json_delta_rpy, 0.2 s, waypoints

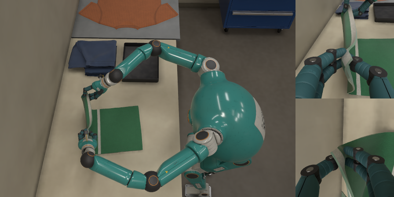R 753 5 180, 73 18 -66, -64 -16 -75, 0, tips 0 -10 147, 12 6 148, -12 5 147. L 686 241 197, 31 -82 -47, -95 -29 -12, 0, tips 0 8 146, 12 -5 147, -12 -5 148. Base. Camera 264 1017 1651, 8 -58 -81, -99 -14 0

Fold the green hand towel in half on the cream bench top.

{"right": {"position": {"x": 9.7, "y": 2.6, "z": -5.0}, "rotation": {"roll": 0.1, "pitch": -0.3, "yaw": 0.0}, "thumb": {"thumb_x": 0.0, "thumb_y": 17.2, "thumb_z": -8.2}, "index": {"index_x": 0.0, "index_y": -14.4, "index_z": -6.7}, "middle": {"middle_x": 0.0, "middle_y": -10.5, "middle_z": -4.7}}, "left": {"position": {"x": 9.7, "y": 2.5, "z": -3.8}, "rotation": {"roll": -0.4, "pitch": 1.5, "yaw": 1.1}, "thumb": {"thumb_x": 0.0, "thumb_y": -15.9, "thumb_z": -6.9}, "index": {"index_x": 0.0, "index_y": 10.3, "index_z": -4.2}, "middle": {"middle_x": 0.0, "middle_y": 13.2, "middle_z": -6.3}}, "base": {"forward": -0.2, "left": 0.0, "turn_left": 0.0}}
